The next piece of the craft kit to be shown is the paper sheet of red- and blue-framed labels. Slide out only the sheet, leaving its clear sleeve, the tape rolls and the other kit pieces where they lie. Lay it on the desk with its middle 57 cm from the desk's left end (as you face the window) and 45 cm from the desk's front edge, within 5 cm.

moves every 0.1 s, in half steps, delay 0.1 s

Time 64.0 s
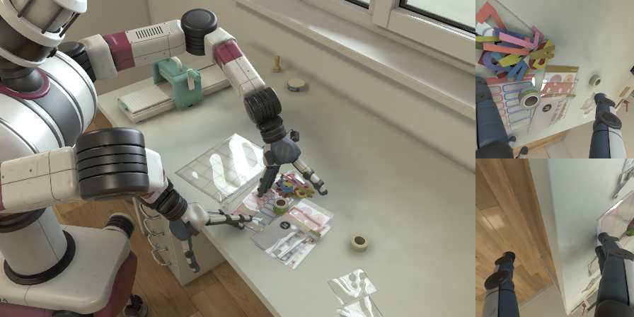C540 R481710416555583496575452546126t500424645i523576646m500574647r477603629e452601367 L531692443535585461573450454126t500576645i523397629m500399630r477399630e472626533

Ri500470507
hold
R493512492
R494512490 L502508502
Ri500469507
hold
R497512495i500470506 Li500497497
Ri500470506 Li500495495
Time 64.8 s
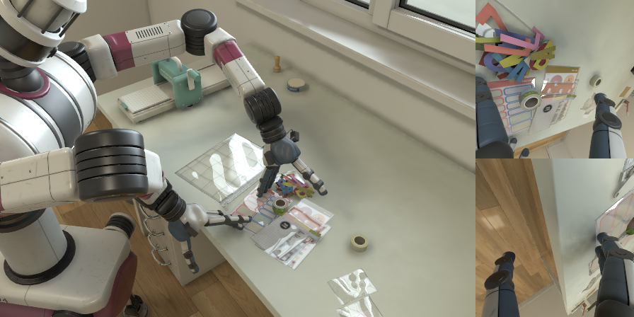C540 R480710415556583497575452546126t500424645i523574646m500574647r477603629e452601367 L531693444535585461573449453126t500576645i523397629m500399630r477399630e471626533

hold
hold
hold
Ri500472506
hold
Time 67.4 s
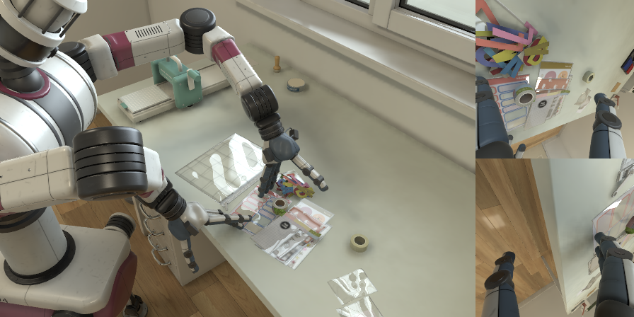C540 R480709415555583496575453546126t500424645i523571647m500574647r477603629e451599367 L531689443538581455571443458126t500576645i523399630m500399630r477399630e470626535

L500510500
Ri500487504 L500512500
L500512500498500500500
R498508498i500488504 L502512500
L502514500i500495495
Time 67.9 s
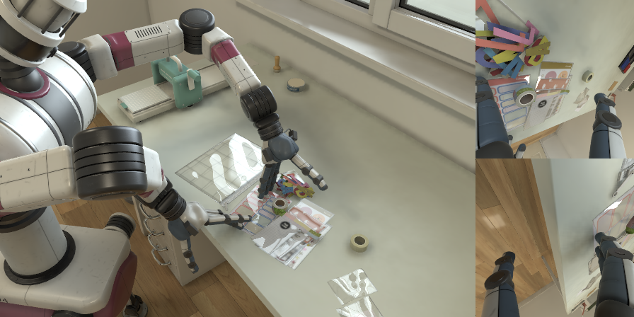C540 R480709415555583496575453546126t500424645i523572647m500574647r477603629e451599367 L531690443539580453571442459126t500576645i523398630m500399630r477399630e470627537

Ri500488504
hold
Ri500488504 Li500495495
hold
Ri500488504 Li500496495
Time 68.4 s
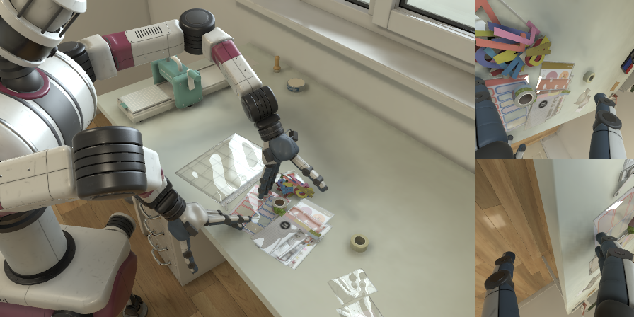C540 R480709415555584496575453546126t500424645i523573647m500574647r477603629e451600367 L531691443537581454571443459126t500576645i523395627m500399630r477399630e470627536

Li500498497
Li500498497
Li500496496
Ri500489504 Li500498498
Li500501501
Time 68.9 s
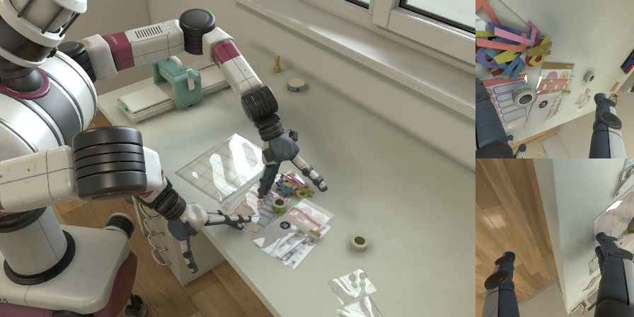C540 R480709415555584496575453546126t500424645i523573647m500574647r477603629e451600367 L531691443537581454571443459126t500576645i523393625m500399630r477399630e470627536

Li500505504
Ri500489503 Li500508507
Li500512510
Li500512510
Ri500490503
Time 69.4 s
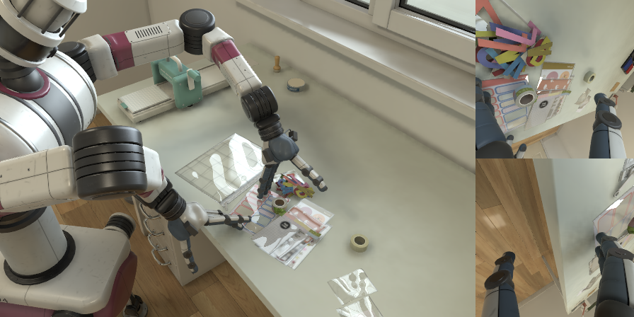C540 R480709415555584495575453546126t500424645i523573647m500574647r477603629e451599367 L531691443537581454571444459126t500576645i523396627m500399630r477399630e470627536

Li500509507
Li500507506
Li500505505
hold
hold
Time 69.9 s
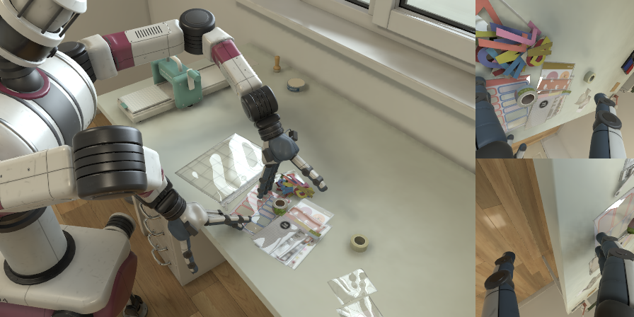C540 R480709415554584495576453546126t500424645i523573647m500574647r477603629e451599367 L531691443537581454571444458126t500576645i523398630m500399630r477399630e470627536

Ri500491504 Li500507505
Li500504503
R498506498 Li500501501
R499508496 Li500503502
R497510495i500490503
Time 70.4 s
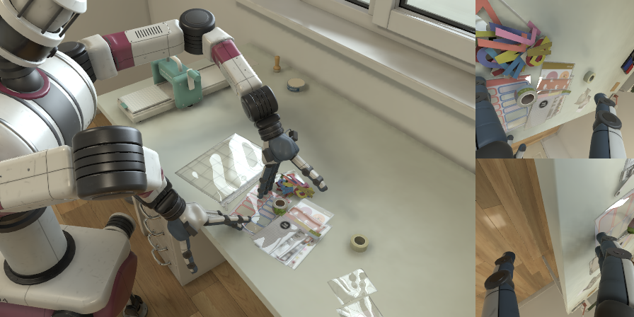C540 R480709415554584495575453546126t500424645i523574647m500574647r477603629e451599367 L531691443537581454571444458126t500576645i523398630m500399630r477399630e470627536

R497510493 Li500501500
R497508493i500489503 Li500503502
Li500504504
Ri500487504
hold
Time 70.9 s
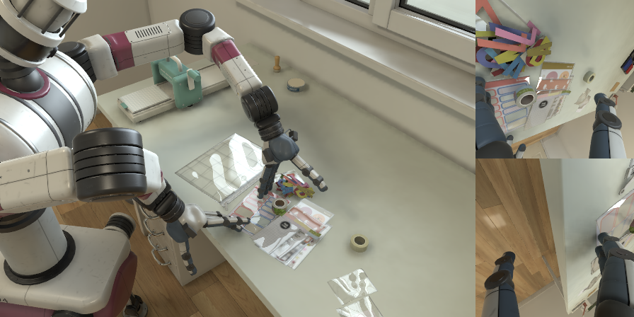C540 R479710414555584495575453546126t500424645i523575646m500574647r477603629e451600366 L531691443537581454571444459126t500576645i523398629m500399630r477399630e470627536

Ri500487504 Li500506505
Li500507506
Li500508506
L502506500i500508506
Ri500487505 L502498500i500506505
L503490497497500495500i500507505
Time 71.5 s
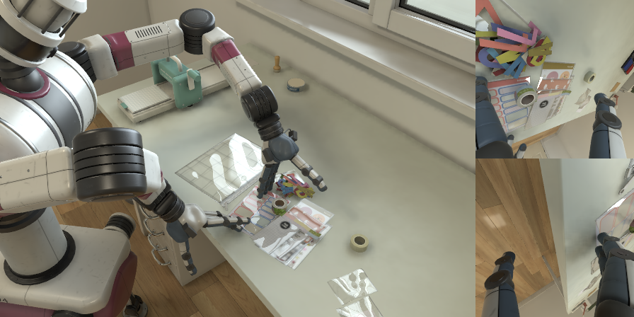C540 R479710414555584495575453546126t500424645i523575646m500574647r477603629e451600366 L531691443537581455572444458126t500576645i523400631m500399630r477399630e470627536

Ri500486505 L498482489499500496500i500504502
L490482479503500497500i500497498
L483494466504500499500i500494496
L480504459504500499500i500495496
L483508466
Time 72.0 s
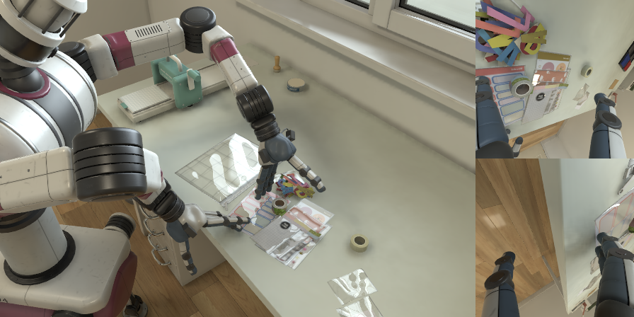C540 R479710414555584496575453546126t500424645i523574646m500574647r477603629e451600366 L528687438539581456570443458126t500576645i523400632m500399630r477399630e471625534

R498510498 L490510479i500496496
R498512498 L495514493i500495495
L498516498i500495495
R498512498i500486505 L500516500i500495495
Ri500485505 L502514500
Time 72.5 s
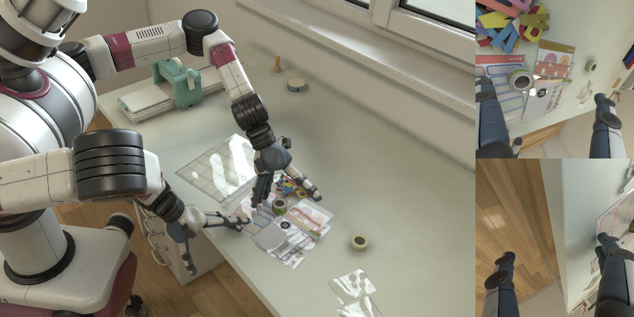C540 R479710414555583496575453546126t500424645i523575646m500574647r477603629e451600366 L526690434539581456570443457126t500576645i523401632m500399630r477399630e472625531

L503508503
Ri500484505 L505508505
L508508510
Ri500483505 L510506512
L510506512
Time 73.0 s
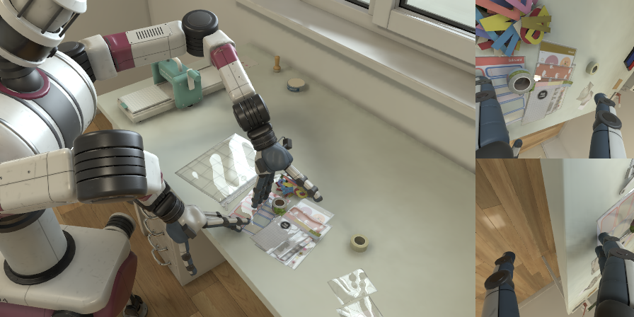C540 R479710414555583496575453546126t500424645i523576646m500574647r477603629e451600366 L527691435539581457571444457126t500576645i523400632m500399630r477399630e472625530

Ri500481506 L510506510
Li500495495
Ri500480506
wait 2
Ri500479507
hold
Ri500478507
R498508498 L502504502
R500506498 L500498500
R500504500497500505500i500477506 L500492498
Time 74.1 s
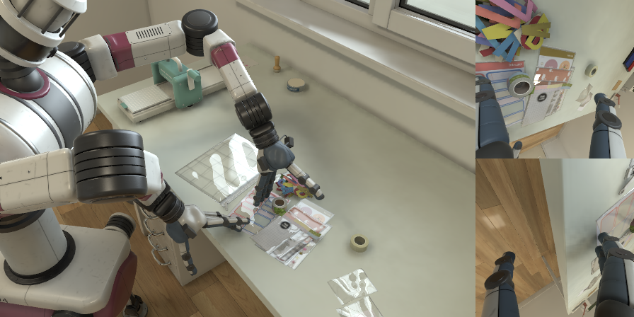C540 R479710414555583496575452546126t500424645i523576646m500574647r477603629e451600366 L528691436539581457571444458126t500576645i523400631m500399630r477399630e472625531

R500504500501500506500 L497488495500502498500
R500504500502500509500 L492488490505502497500
Ri500481505 L484490480508500492500
L474494470513500488500
R497508497497500503500i500484505 L467500464518500485500
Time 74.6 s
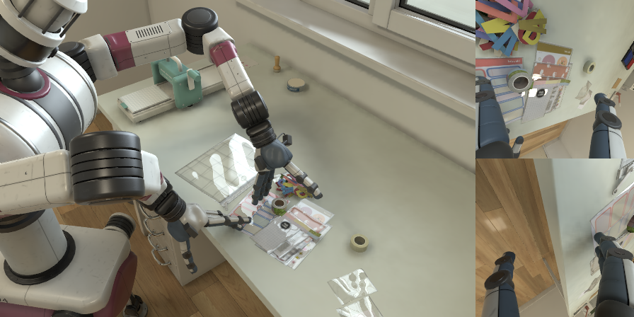C540 R480709415553585498576453545126t500424645i523570648m500574647r477603629e451599364 L526688434541581459568442455126t500576645i523400631m500399630r477399630e473623530

Ri500485505 L469506465518500485500
Ri500486504 L475510472513500488500
Ri500486504 L485514484508500493500
Ri500487504 L493518492
L498518498
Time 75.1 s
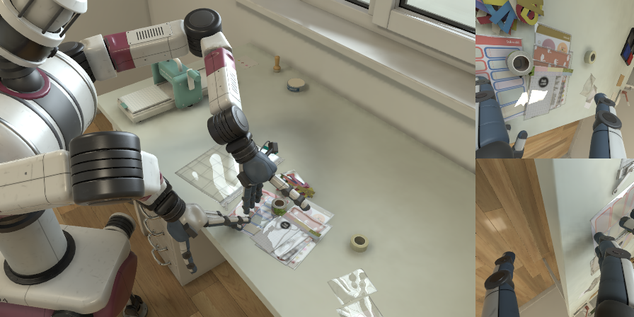C540 R480709415554584498576453545126t500424645i523571648m500574647r477603629e451599364 L519689427550581469562441448126t500576645i523399631m500399630r477399630e476621521

Ri500488503 L502514500
R500508500i500488503 L502510500
R500510500499500504500i500489503
R500510502501500506500i500490503
R503510503503500507500i500491503
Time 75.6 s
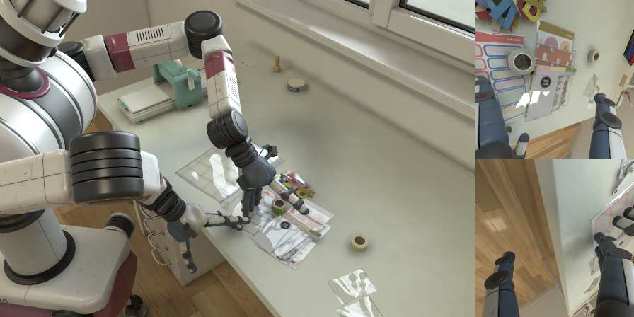C540 R480709415553584499576453544126t500424645i523571648m500574647r477603629e451600364 L519691426549581469563442448126t500576645i523399631m500399630r477399630e476622519

R505508505
R507510508501500506500i500491503
R507510508501500506500i500492503
R507508506i500493502
R507508506
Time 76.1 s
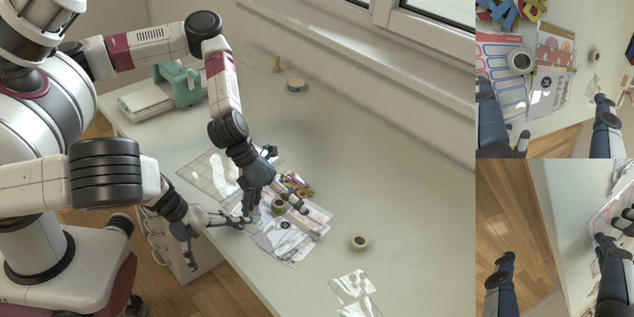C540 R480710416552585502577452542126t500424645i523571648m500574647r477603629e451600362 L519691426549582469563443447126t500576645i523399631m500399630r477399631e476622519

Ri500494502
hold
Ri500495502
Ri500496502
hold
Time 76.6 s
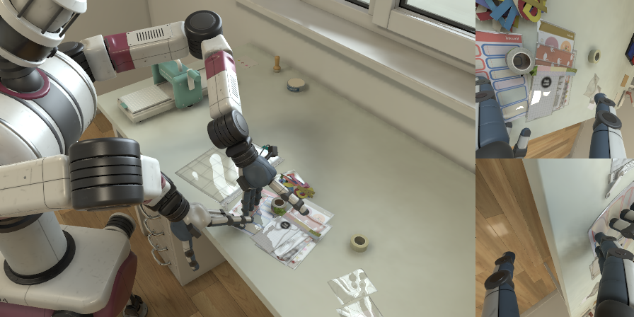C540 R481710416552586502577452542126t500424645i523572647m500574647r477603629e451600362 L519691426549582469563443447126t500576645i523399631m500399630r477399631e476622519

Ri500496502
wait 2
Ri500495502
hold
Ri500496502
R502506500499498504500
R504508499508494508500i500496501
R504510499522490513500
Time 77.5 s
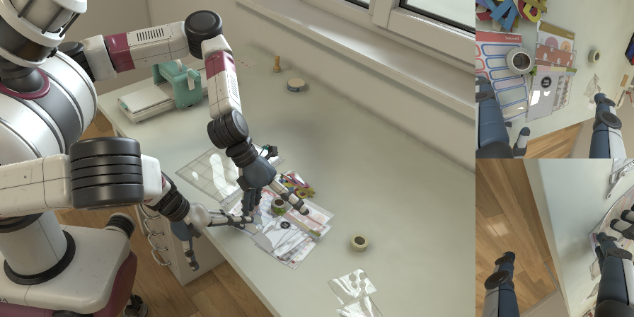C540 R481710417551586502577453543126t500424645i523574647m500574647r477603629e451600362 L519691426549582469563443447126t500576645i523399631m500399630r477399630e476622519

R506512499529488517500
R504514501531488519500
R502512502531492519500
R499510504529496519500
R499508506529498519500m500498500 L500500500
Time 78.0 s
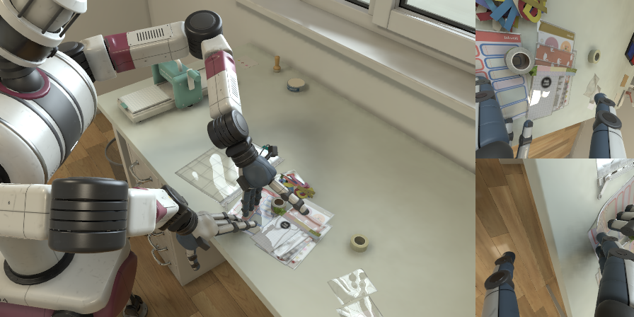C540 R482711417540587528579452537126t500424645i523573647m500576646r477603629e447605346 L519691427549582469563443447126t500576645i523399631m500399630r477398630e476622519

R499506506529498519500 L502492500
R499506504519500514500i500498501m500496501 L502486500
R500504500508500508500i500499501m500494502 L503482503
Rm500493503 L508486508496500501500
Ri500501500m500493503 L517490514492500507500
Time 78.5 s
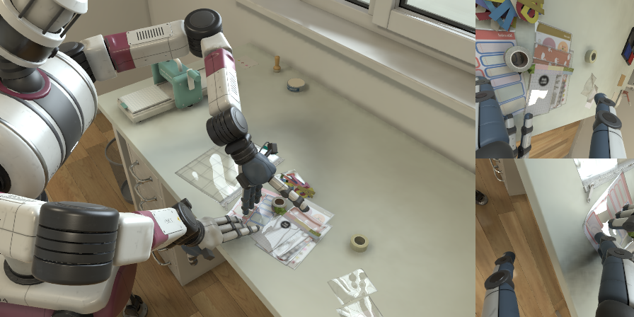C540 R481712418530584545584454529126t500424645i523571648m500578645r477603629e444607339 L519688427550581469562442448126t500576645i523399631m500399630r477399630e476620520

Rm500492503 L530498523487500514500
Ri500501499 L539502529480500518500e489522541
Ri500502499m500491504 L535508526480500516500
L528512520487500512500
Rm500490504 L516514510492500507500
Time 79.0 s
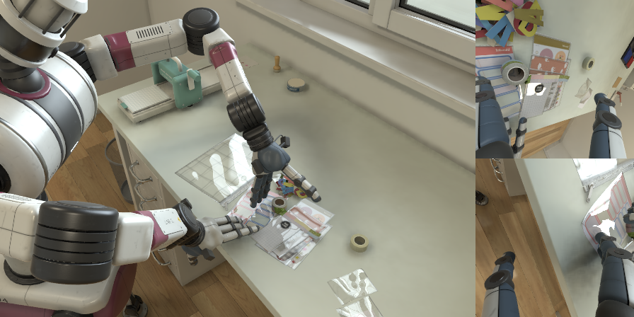C540 R481712418530584545584454529126t500424645i523572647m500577645r477603629e444607339 L526687432541581459569443455126t500576645i523399631m500399630r477399630e473623528

Rm500490504 L507518504
Rm500489504 L504516501
L502512500
Rm500488505 L500508500
R498506502
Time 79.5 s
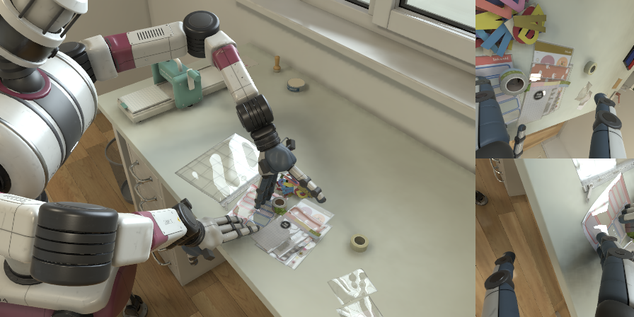C540 R481712418530584545584454529126t500424645i523574647m500576646r477603629e444607338 L529691433539581456570443457126t500576645i523399631m500399630r477399630e473626529

Rm500487505
hold
Rm500487504
Rm500486505
hold
Rm500486505
Rm500485505
R496508499
R495510497m500484505
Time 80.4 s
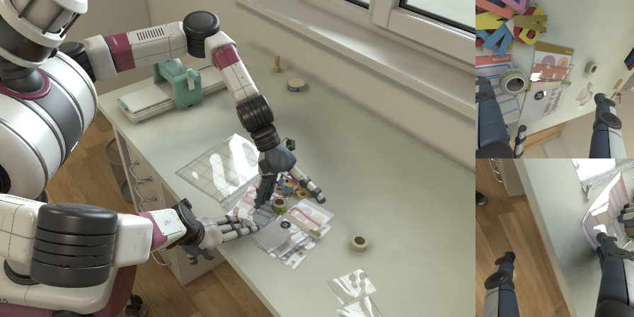C540 R481711418531584545584454528126t500424645i523574647m500576646r477603629e444608338 L528691433538581457570444457126t500576645i523399631m500399630r477399630e473626529

R493510494
R492510490m500483505
R490510488m500482505
R491510486
R491510486m500481506
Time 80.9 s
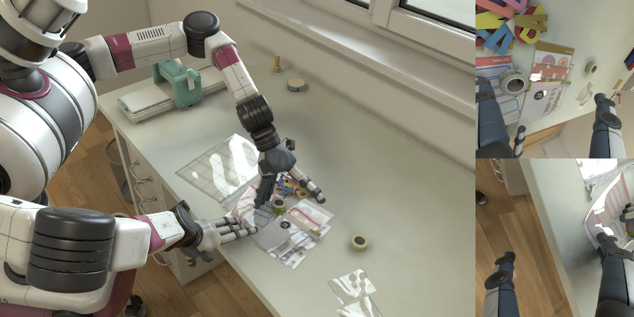C540 R480712417531584545584454529126t500424645i523574647m500577645r477603629e443608336 L528691433538581456571444457126t500576645i523399631m500399630r477399630e473626529

Rm500480506
Rm500479506
hold
Rm500478507
hold
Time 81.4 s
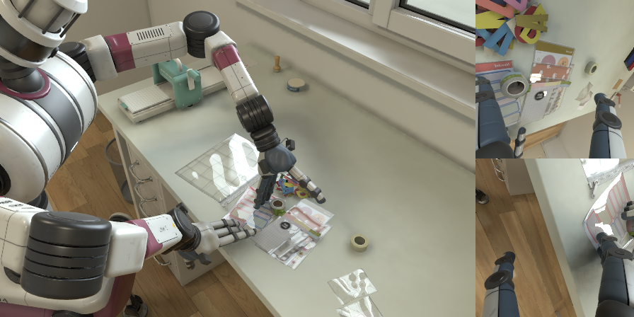C540 R479712415531584546584453529126t500424645i523574647m500577645r477603629e442608335 L528691433538581456571444457126t500576645i523399631m500399630r477399630e473626529

Rm500477507
hold
Rm500476507 L500506500499500496500
R498510498 L500506502495500493500
R498512498m500476507 L500510502495500493500
Rm500476507 L500514502495500493500
L503516505
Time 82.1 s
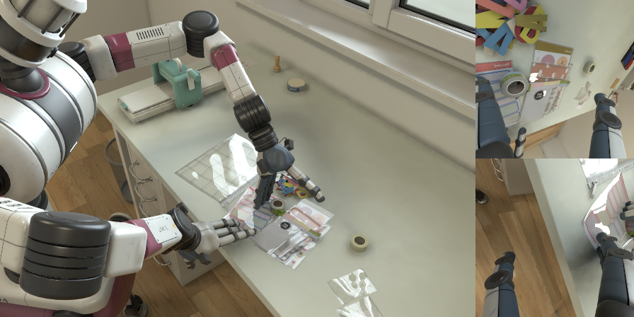C540 R480712415531583546583453529126t500424645i523574647m500576646r477603629e442608335 L528690433541580455570441458126t500576645i523399630m500399630r477399630e473626530

Rm500475507 L506516510
L510516512
Rm500474507 L511516515
L513516517
Rm500473507 L515516518i500495495
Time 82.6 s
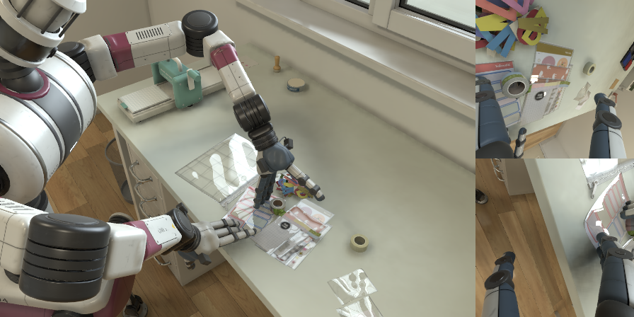C540 R480712415531583546583453529126t500424645i523574647m500576646r477603629e442609334 L528690434541580456570442459126t500576645i523399631m500399630r477399630e472626531

L513516515
Rm500472507
Li500495495
Rm500471507
hold
Li500496496
Rm500470508 Li500497497
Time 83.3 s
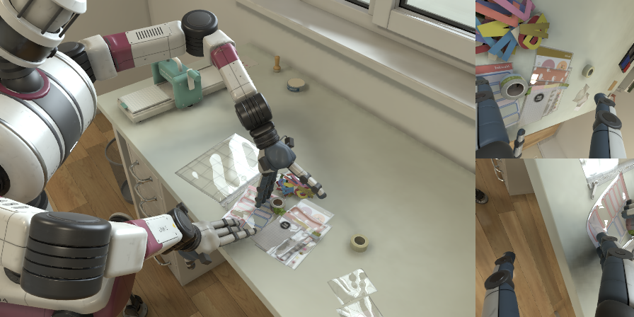C540 R480712416531583546583453529126t500424645i523574647m500576646r477603629e443609335 L529690436541580455571442461126t500576645i523398630m500399630r477399630e472626531

hold
Rm500469508
hold
Rm500469507
hold
Rm500469507
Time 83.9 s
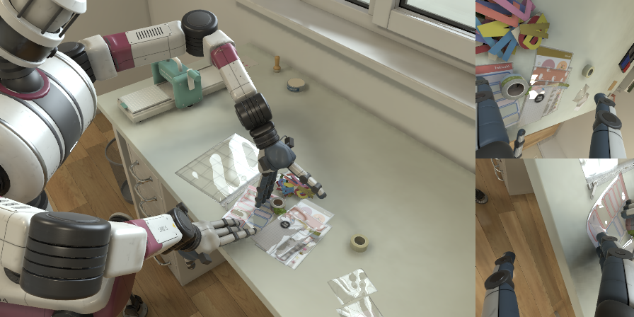C540 R480712416531583546583453529126t500424645i523574647m500575646r477603629e442609335 L529690436541580455571442461126t500576645i523398630m500399630r477399630e472626531

Rm500468507
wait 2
R495510495m500468507 L503514505
R494506490497502505500 L500510500
R497502485486496499500m500467507 L498508498i500498497
R503498478475492493500m500468506e508456539 L500506500
R507498479470490487500e510456547 L502506502
R510502482470488485500m500475504e510464547 Li500497497
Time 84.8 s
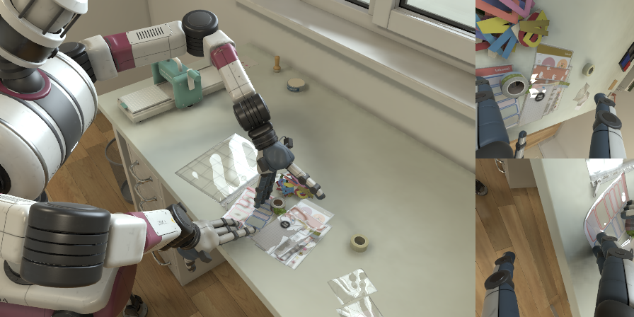C540 R480710414533586540580452536126t500424645i523574647m500568649r477603629e443604338 L528690435541579455570441460126t500576645i523398630m500399630r477399630e472626531

R512504484470484485500m500480504e511470545 Li500496496
R514504485472480486500m500484503
R517506487474480486500m500488503 Li500496497
R517506489476482487500m500491502
R512508492484486490500m500494502 Li500499498
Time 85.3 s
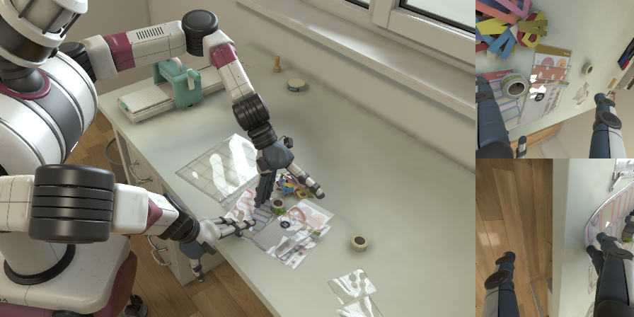C540 R484709410542587526565452559119t500424645i523574647m500561650r477603629e444597346 L528690435542579455569440459126t500576645i523398630m500399630r477399630e472626532

R507514495491490496500m500497501 L502508500i500502501
R505516497m500499500 L500498500i500502502
R502516498496498501500m500501500 L500490502
R500514498m500500501 L502488509496496501500
R498510500497500503500m500499501 L505492515493492505500i500501501
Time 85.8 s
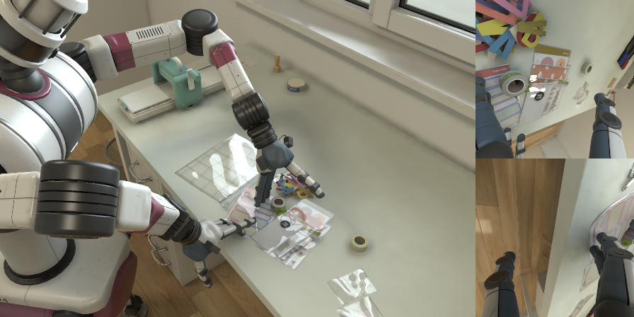C540 R486710409545586523556452567125t500424645i523574647m500567649r477603629e445598348 L528689435542579455568440459126t500576645i523398629m500399630r477399630e472625532

Rm500498500 L507496522490490508500
Rm500498500 L509498526490488510500
Ri500497501m500499500 L508500528487490512500
Rm500499500 L507504526487494512500
Rm500499500 L505510526487498512500
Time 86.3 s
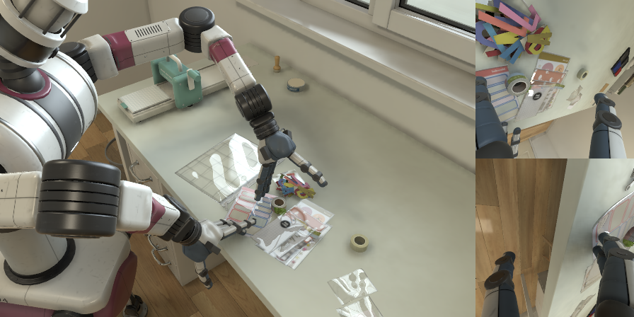C540 R486711409545586523557453567126t500424645i523576646m500571648r477603629e445598348 L530687441541577452576442470126t500576645i523399630m500399630r477399630e469626538

Ri500495502m500501500 L504512519490500510500
L504510511492500507500
Ri500494502m500501500 L501508504
L500508502
Ri500493503m500501499
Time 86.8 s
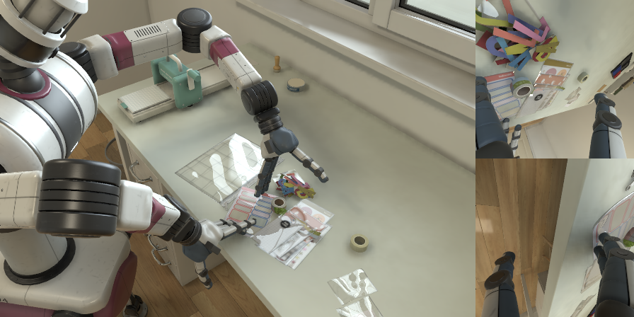C540 R486711409545586523557453567126t500424645i523577645m500572647r477603629e445598348 L531688445536576446580445476126t500576645i523399630m500399630r477399630e467628542

Rm500502499
Ri500492503
Rm500501500
Ri500491503
Ri500491504
Ri500490504 L501502496
L500500490
L501502488
